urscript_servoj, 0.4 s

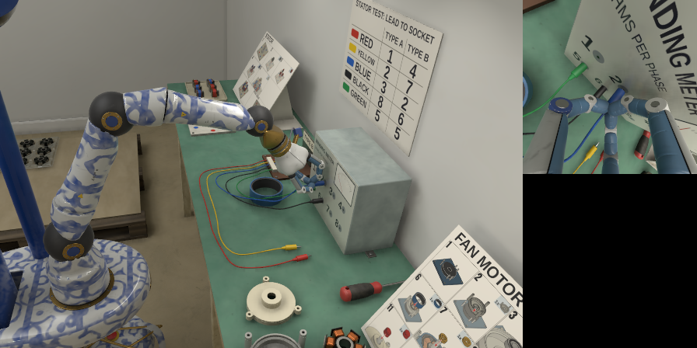R joints -16 20 -18 85 2 38 67, 684 3 895, 63 -7 -78, 28 -91 30, 1, tips 0 -10 133, 6 3 129, -7 6 133. Torso joints 266. Base. Camera 283 -843 1539, 24 80 -56, 96 -26 4
servoj([-0.2772, 0.3500, -0.3115, 1.4753, 0.0371, 0.6556, 1.1765])
rq_move(254)
set_thumb([0.000, -0.010, 0.133])
set_index([0.006, 0.003, 0.129])
set_middle([-0.007, 0.006, 0.133])
set_torso([0.266])
set_base([0.000, 0.000, 0.0000])

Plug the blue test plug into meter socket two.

servoj([-0.2689, 0.3778, -0.3071, 1.4386, 0.0470, 0.6608, 1.1719])
rq_move(255)
set_thumb([0.000, 0.004, 0.123])
set_index([-0.006, -0.003, 0.119])
set_middle([0.011, -0.006, 0.116])
set_base([0.000, 0.000, -0.0003])
